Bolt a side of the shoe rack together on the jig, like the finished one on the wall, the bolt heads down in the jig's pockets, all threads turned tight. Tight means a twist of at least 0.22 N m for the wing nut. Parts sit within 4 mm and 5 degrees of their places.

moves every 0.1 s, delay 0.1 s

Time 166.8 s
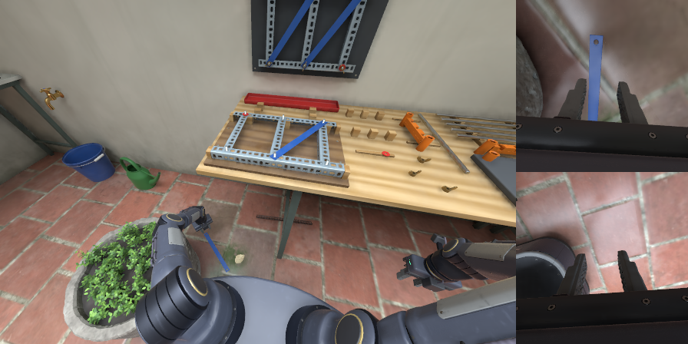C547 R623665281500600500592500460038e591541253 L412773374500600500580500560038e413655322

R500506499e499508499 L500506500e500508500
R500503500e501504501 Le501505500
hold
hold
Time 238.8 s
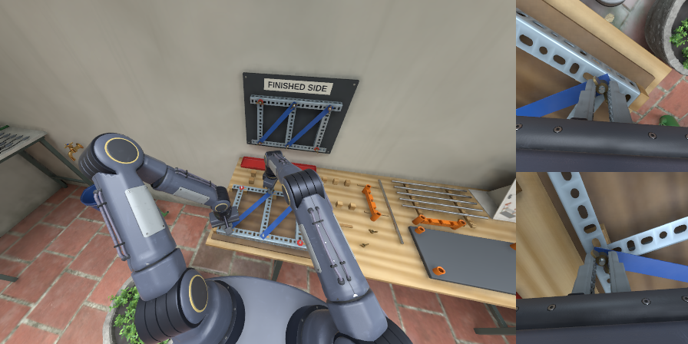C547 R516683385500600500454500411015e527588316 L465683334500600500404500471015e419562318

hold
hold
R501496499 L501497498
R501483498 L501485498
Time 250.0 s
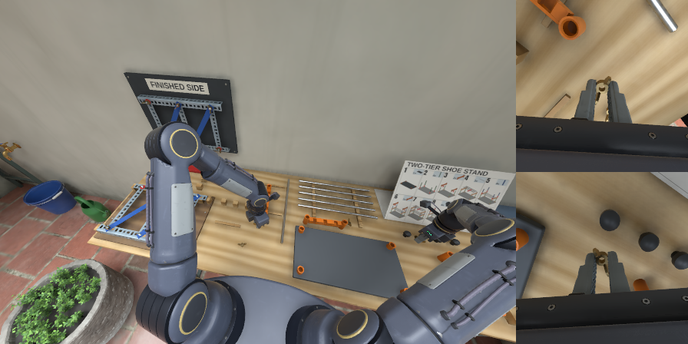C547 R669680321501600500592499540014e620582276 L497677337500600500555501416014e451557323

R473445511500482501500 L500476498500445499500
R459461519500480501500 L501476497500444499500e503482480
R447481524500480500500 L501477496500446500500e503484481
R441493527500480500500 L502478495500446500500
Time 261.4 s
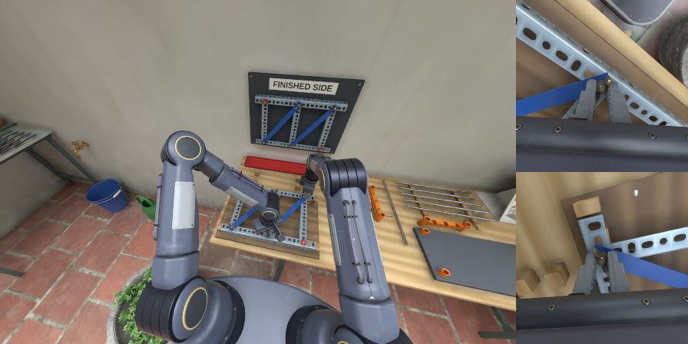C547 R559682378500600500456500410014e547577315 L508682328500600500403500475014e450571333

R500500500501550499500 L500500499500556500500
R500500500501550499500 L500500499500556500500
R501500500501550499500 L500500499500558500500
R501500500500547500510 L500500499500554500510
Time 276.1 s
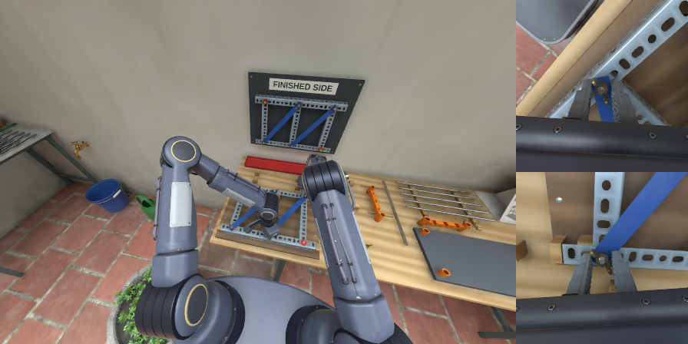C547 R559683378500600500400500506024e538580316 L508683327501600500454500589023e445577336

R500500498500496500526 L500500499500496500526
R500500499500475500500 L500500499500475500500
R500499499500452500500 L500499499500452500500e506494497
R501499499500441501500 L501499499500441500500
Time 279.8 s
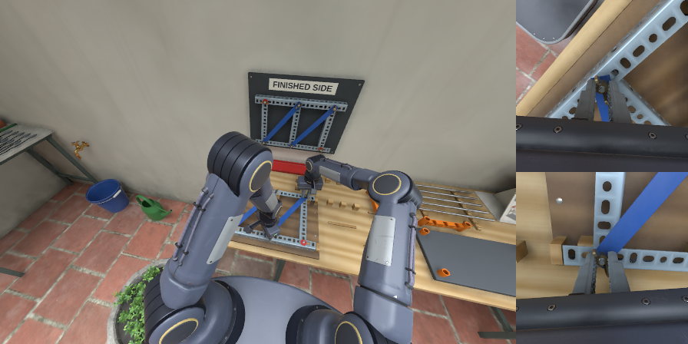C547 R559683378500600500400500506014e584588313 L508683327500600500454500589014e490551303

R500499499500525500500 L499500499500525500500
R500499499500550500500 L499500499500550500500
R500499499500560499500 L499500499500560500500
R500499499500561499500 L499500499500560500500
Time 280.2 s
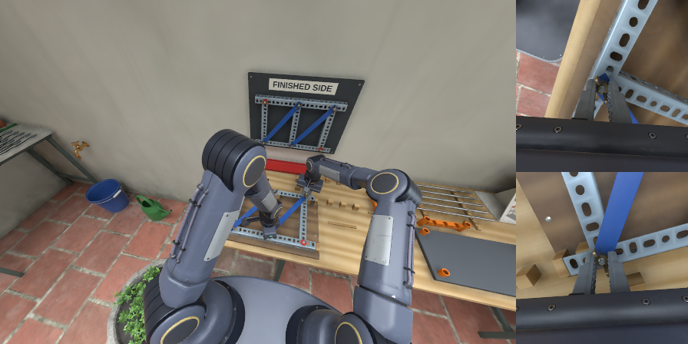C547 R559683378499600500414500551014e583586313 L508683327500600501499499600014e487551305

R500499499500561499500 L499500499500560500500
R500499500500560499500 L499500500500560500500
R500499500500561500500 L499500500500561500500
R500499500500561500500 L499500500500560500500e478507518
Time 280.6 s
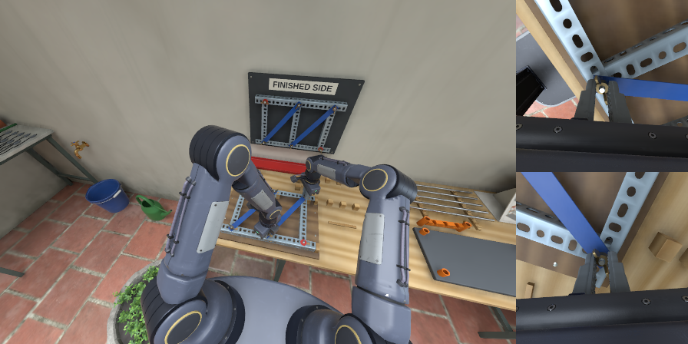C547 R559683378500600500486500599014e577582314 L508683327501600500578499563014e480552311

R500499500500561499500 L499500500500560501500
R500499500500562499500 L499500500500561501500
R500499500501562499500 L500500500500562500500
R500499500501561499500 L500500500500561500500
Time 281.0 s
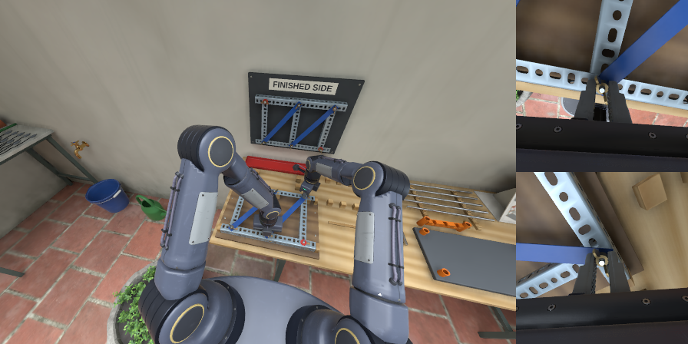C547 R559683378500600499568501573014e571580314 L508683327500600500598500479014e472555318

R500499500500561499500 L500500499500561500500e480512516
R500499500500561500500 L500500499500561500500
R500499500501561499500 L500500499500561500500
R500499500501561499500 L500500499500561500500
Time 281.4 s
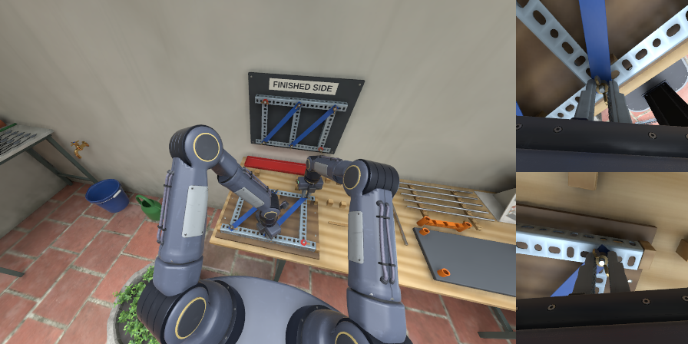C547 R559683378500600499600500503014e565578315 L508683327500600500554500416014e464559324

R500499500501561499500 L500500499500560500500
R500499500501561500500 L500500499500561499500
R500499500501562500500 L500500499500562499500
R500499500500561500500 L500500499501561500500e485515511
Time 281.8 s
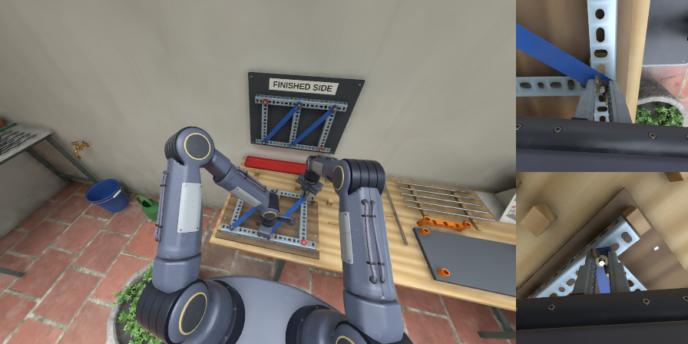C547 R559683378500600500556500417014e557577315 L508683327500600500458500409014e457564328

R500499500500561499500 L500500499501560500500
R500499499500560499500 L500500499500560500500
R500499499501562499500 L500500499500562500500
R500499499501561500500 L500500499500562500500
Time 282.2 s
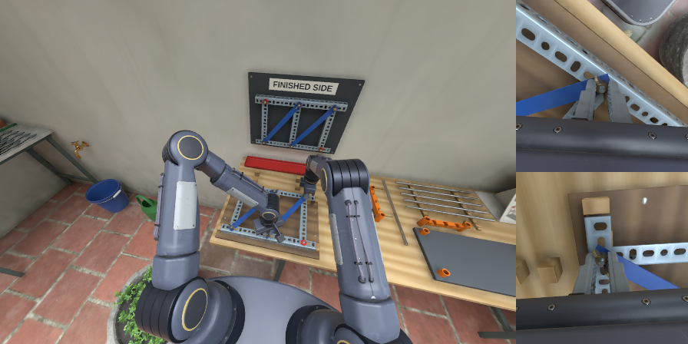C547 R559683378500600499471499404014e550577316 L508683327500600500403500476014e452570332

R500499499500561500500 L500500499500562500500
R500499499500561500500 L499500499500561500500
R500499499500561499500 L499500499500560500500e490514506
R500499499500558499510 L499500499500557500510
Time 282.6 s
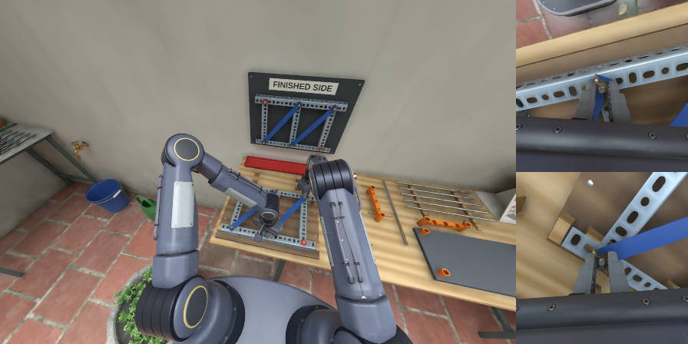C547 R559683378500600500412499453014e542579316 L508683327500600500414500552014e448574334

R500499499500537499506 L499500499500537500506
L499500499500513500500
R500499499501502500500
hold
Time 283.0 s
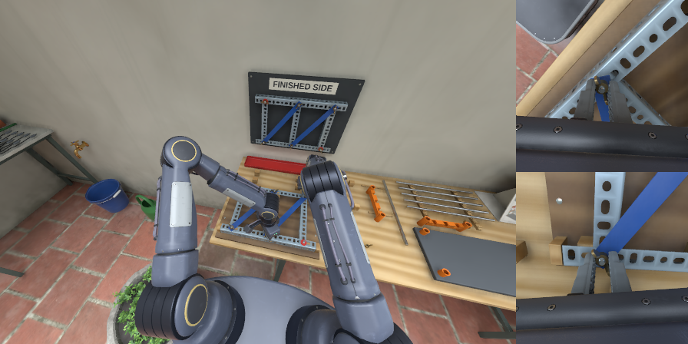C547 R559683378500600500400500506023e538581316 L508683327500600500454500589022e445577336

hold
R500499499500495500526 L501499499500496500526
R500499499499475500500 L501499499500475500500
R500499499499453500500 L500499499500453500500
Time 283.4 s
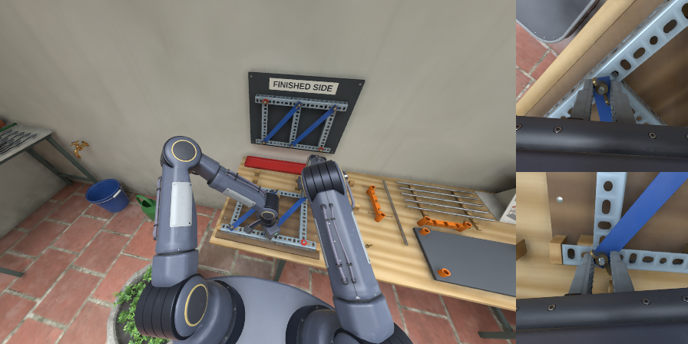C547 R559683378500600500400500504020e538580316 L508683327500600500452500588020e446577336

R501500499500441500500 L500499499500442500500e506493497
R501499499500439500500 L500500499500439500500
R500499499500439500500 L500500499500438501500
R500499499500440500500 L500499499500439501500
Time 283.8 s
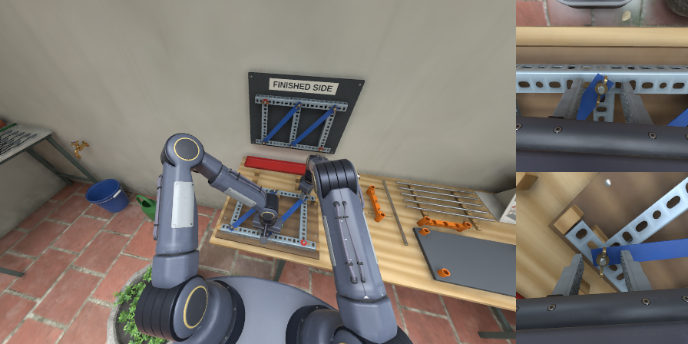C547 R560683378501600500426500433046e544578316 L508683327501600500404501529046e448574334

R500499498500439500500 L500499499500439500500
R500500499500439501500 L500499499500440500500e509490494
R500499499500439501500 L500499499500439500500
R500499499500439500500 L500500499500438500500
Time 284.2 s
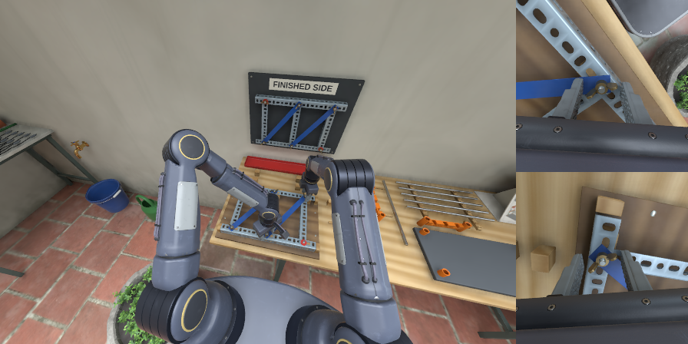C547 R560683378500600500518500402046e552577315 L508683327500600500425500434046e453568331

R500499499500440500500 L500500499500440500500
R500499499500439500460 L500499499500439500460e513490492
R500499499500438500460 L500499499500438500460
R500500499500444500460 L500499499500443500460
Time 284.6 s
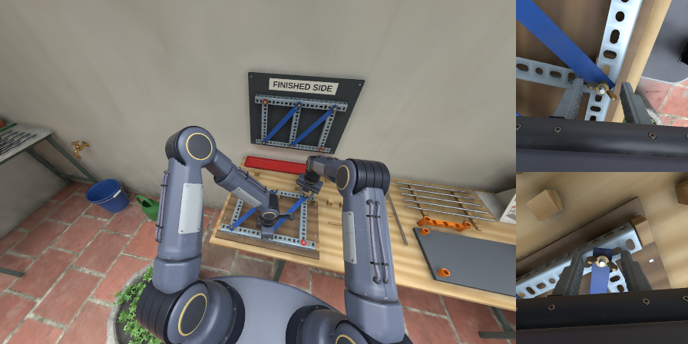C547 R559683378500600500588500452046e559577315 L508683327501600500504500400046e459563327

R500499499500464500500 L500499499500464500500
L500499499500487500461
R499499499500498500466 L499500499
hold
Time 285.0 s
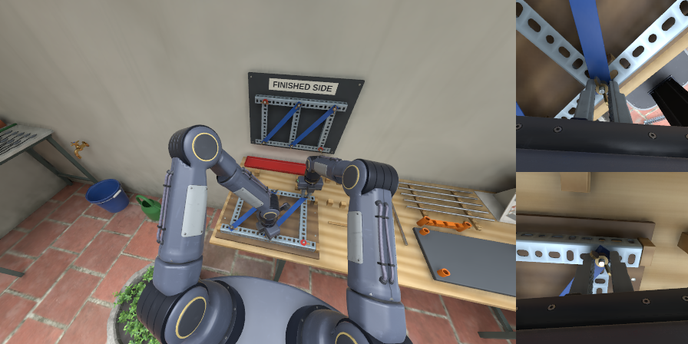C547 R559683378500600500600500494015e564577315 L508683327501600500546500411014e463560324

hold
hold
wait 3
R500500499500521500500 L499500499500521501500
R500500499500541500500 L499500499500542501500
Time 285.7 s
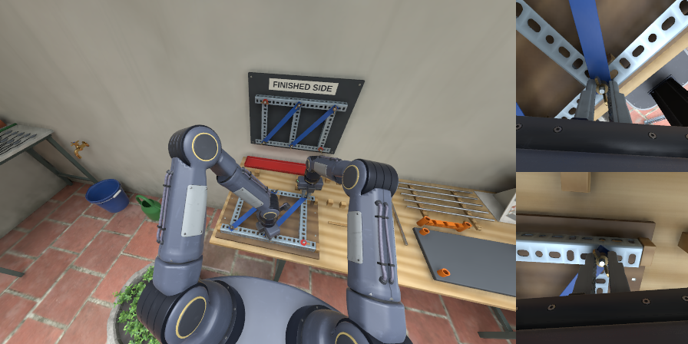C547 R559683378500600500600500490014e564577315 L508683327500600500543500410014e463560324

R500500499500549499500 L499500499500551500500
R500500499500550499500 L499500499500552500500e484513511
R500500499500549500500 L499500500500551500500
R500500499500550500500 L499500500500552500500
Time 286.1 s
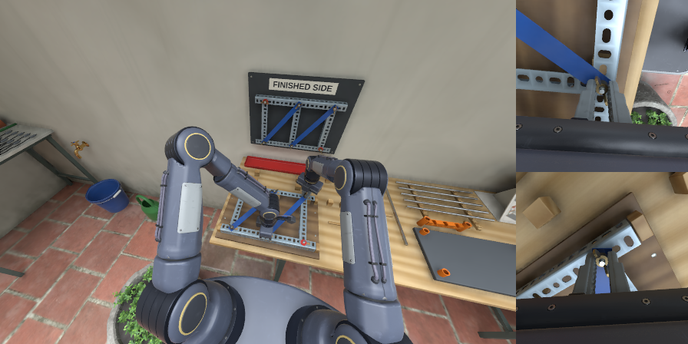C547 R559683378500600500568500427014e558577315 L508683327500600500470500405014e458564328

R500500499500550500500 L499500500501551500500
R500500499501550499500 L499500500501552500500
R500500499500549499500 L499500500500552500500
R500500499500551500500 L499500500500553500500
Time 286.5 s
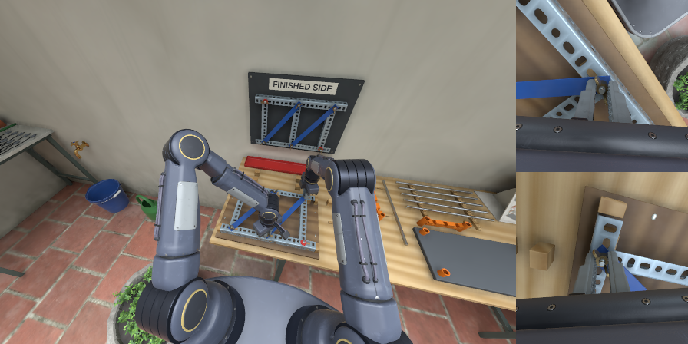C547 R559683378500600500512500401014e552577316 L508683327500600500418500443014e453568331

R500500500500551500500 L500500500501553500500e490513507
R500500500501548500500 L500500499501550500500
R500500500501531499500 L500500499500532500500
L500500499500513500500
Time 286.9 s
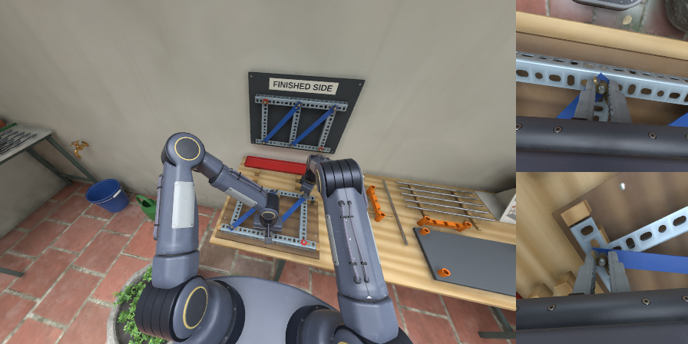C547 R560683378500600500439500421015e546578316 L508683327500600500402500519014e449573334

hold
R500500500500502500500
hold
hold
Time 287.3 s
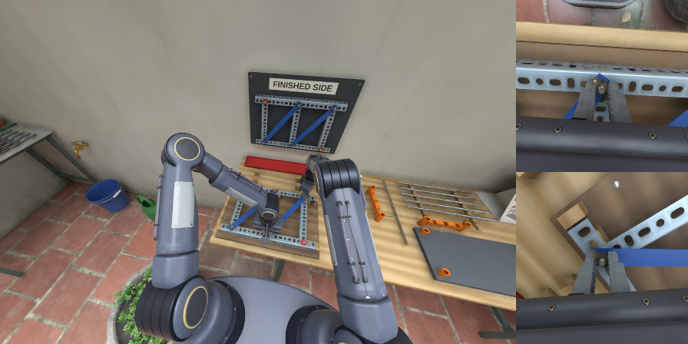C547 R560683378500600499436500424015e545578316 L508683327500600500403500523014e449573334

R500500500501501500512 L500500499500501500512
hold
hold
hold
hold
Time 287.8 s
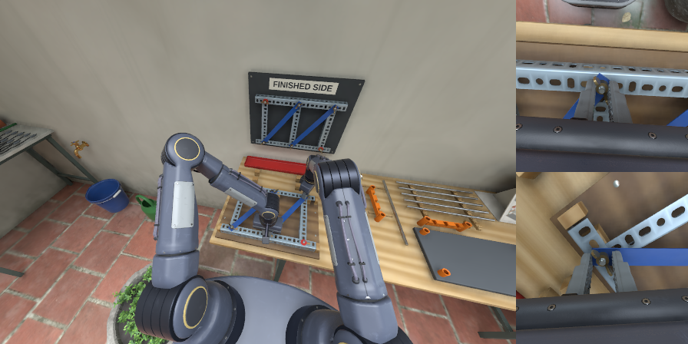C547 R560683378500600500435500424024e545578316 L508683327500600500403500523014e449573334

hold
hold
hold
R500496499 L500497499
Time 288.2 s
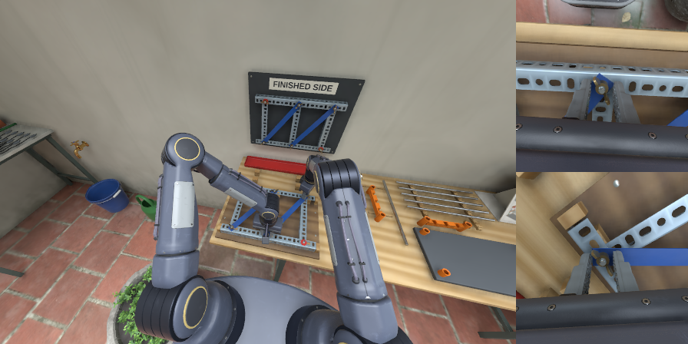C547 R560683378500600500435500424027e545578316 L508683327500600500403500524026e449573334

R500484499 L500485499
R501470498500498500500 L500471499500498500500
R505456496500490500500 L499467499500483500500
R513450493500481500500 L499472499500467500500
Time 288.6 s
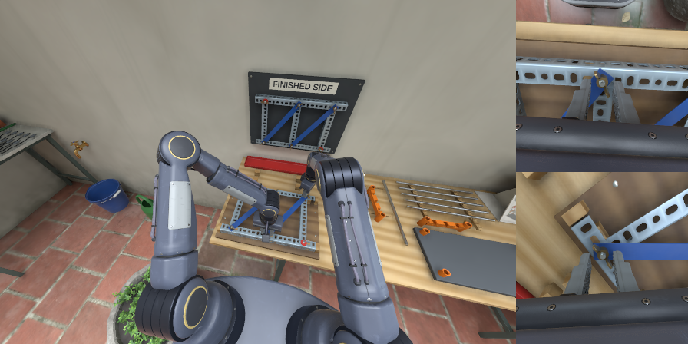C547 R560677378500600500436500424027e545574313 L508677327500600500403500523026e447569331

R529457486500474500500 L500477499500455500500
R545473479499471500500 L500481499500449500500
R554487476499469500500 L500484500500446500500e503483487
R557495475500468500500 L500485500500446500500e503485487
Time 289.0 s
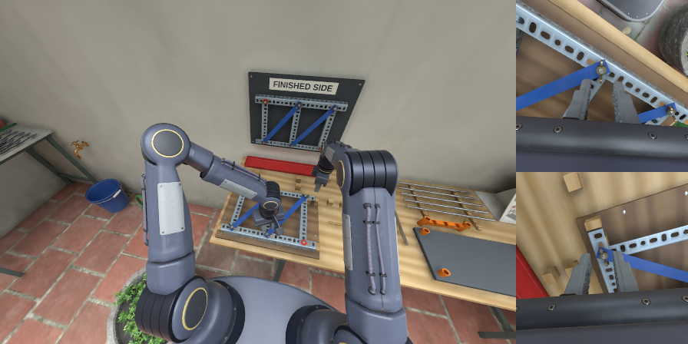C547 R571660373500600500465500406027e554562306 L507667327500600500407501464026e446560324

R557499474500467500500 L499487500500446500500
R556499474500468500500 L499488499500447500500
R557498474500468500500 L498489500500446500500
R557499474500468500500 L497491501499445500500
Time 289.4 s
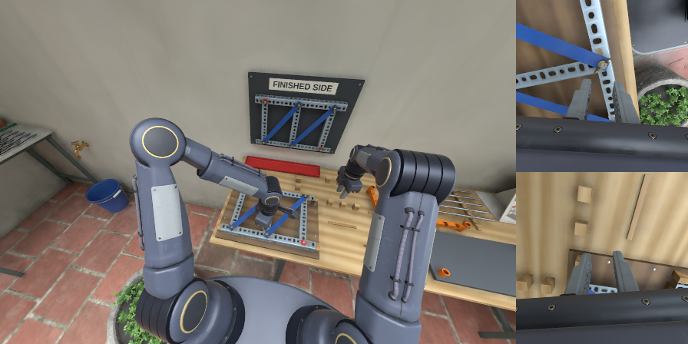C547 R595659362500600500511500401027e571558300 L507661328500600500459501409026e447553318

R555500474500468499500 L496495501499446500500
R556499474500468499500 L495498502500450500500
R555499475500468500500 L496499501500468500500
R550499477500468500500 L499500500500488500500
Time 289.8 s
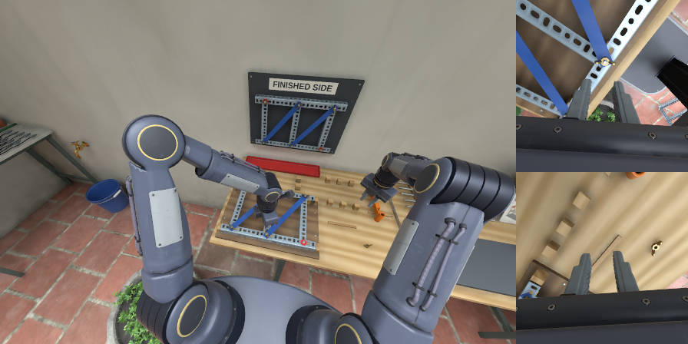C547 R616659353500600500550500414027e586558293 L506659328500600500528500404026e450547312

R541499481500468500500 L499500499
R529499486500471500500
R516498492500481499500
hold
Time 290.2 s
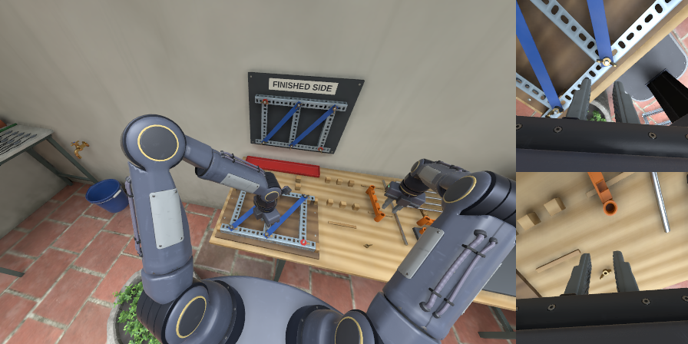C547 R637659343500600500587500450027e597562287 L505659329500600500546500411026e450547311

R499499500
hold
R499499499
hold
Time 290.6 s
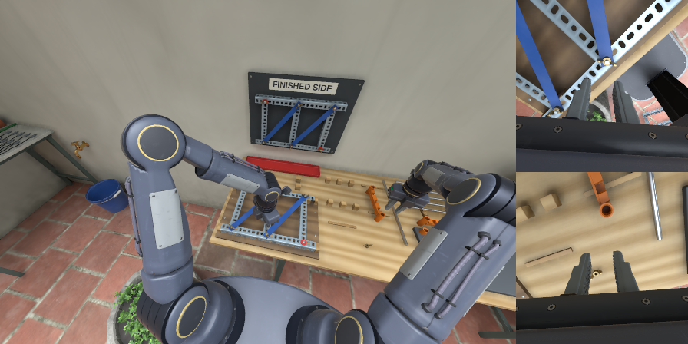C547 R639659343500600500589500455027e598562287 L505659329500600500546500411026e450547311

R498498499
hold
R498498500
hold
hold
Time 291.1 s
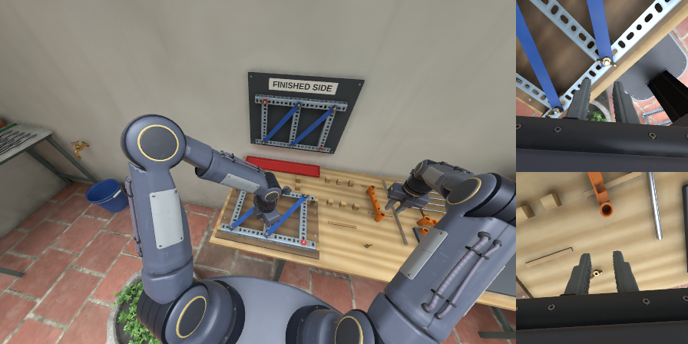C547 R638659343500600500589500455027e598562287 L505659329500600500546500411026e450547311

hold
B500498500
B502491500
B503482500
B505472499
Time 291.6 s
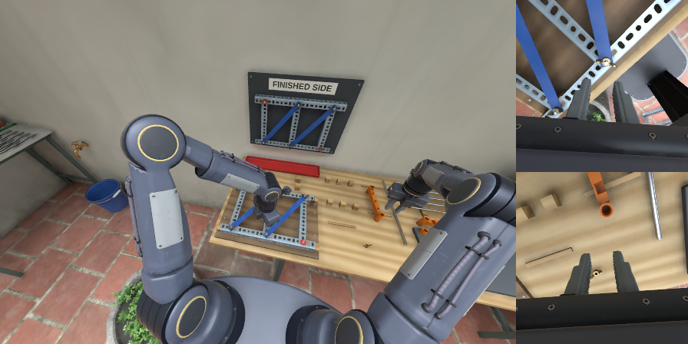C547 R639658343500600500589500455027e599562287 L506659329500600500546500411026e451547311

B507463499
B508456499
B509448499
B511441499
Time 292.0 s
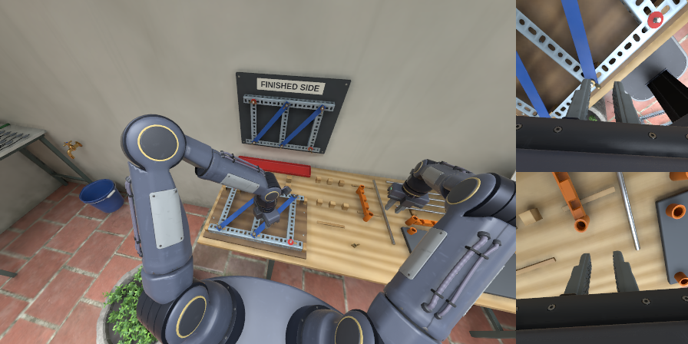C547 R639659343500600500589500455027e598562287 L505659329500600500546500411026e450547311

B511438499
B512433499
B512432499
B513431499
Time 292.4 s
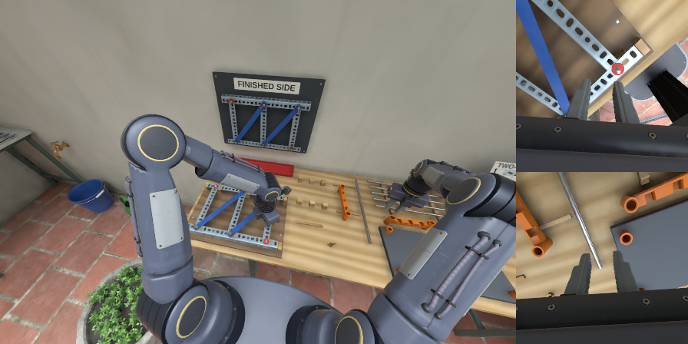C547 R638659343500600500589500455027e598562287 L505659329500600500546500411026e450547311

B512432499
B512433499
B512436499
B511442498
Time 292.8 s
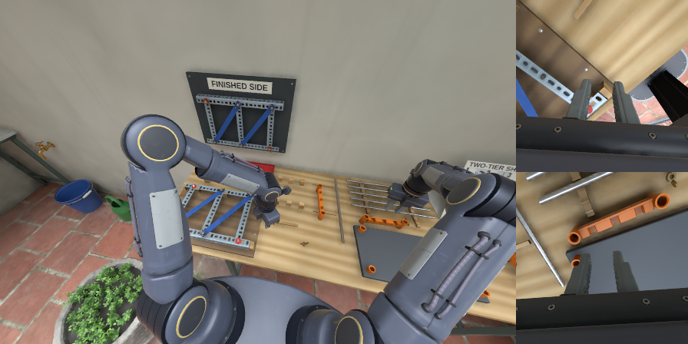C547 R638659343500600500589500455027e602562287 L505659329500600500546500411026e454547311

B509448499
B508455499
B507463499
B505472499
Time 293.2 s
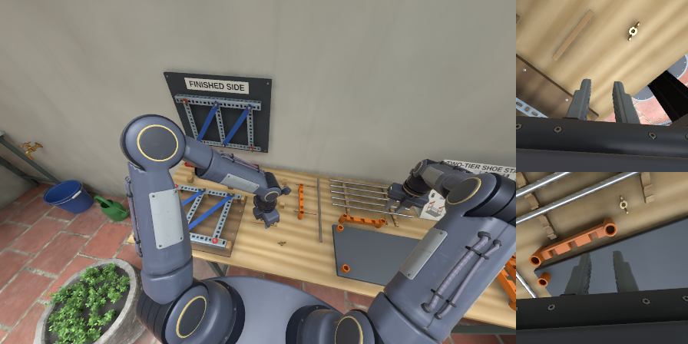C547 R638659343500600500589500455027e597562287 L505659329500600500546500411026e449547311

B503480500
B501491500
hold
hold
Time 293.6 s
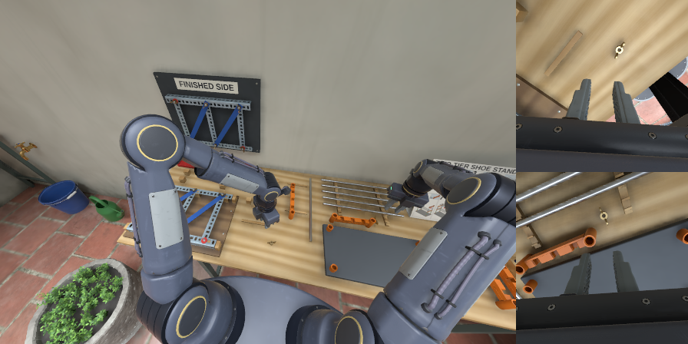C547 R638659343500600500589500455027e597561287 L505659329500600500546500411026e449547311

hold
hold
hold
R499499499
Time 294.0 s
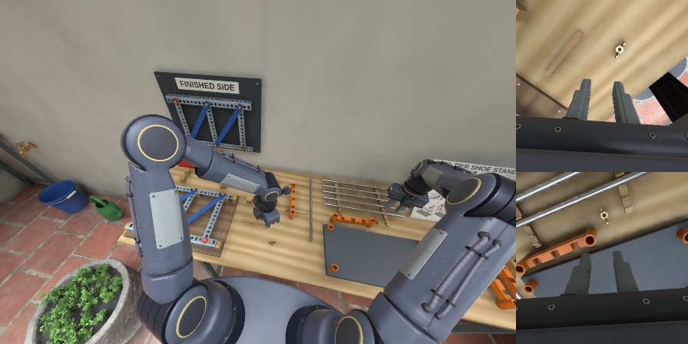C547 R638659343500600500589500455027e598562287 L505659329500600500546500411026e450547311

hold
hold
R503510504500481500496 L506510494
R508522509500462500500 L514522489
R510535512500454500500 L519533486500499500500
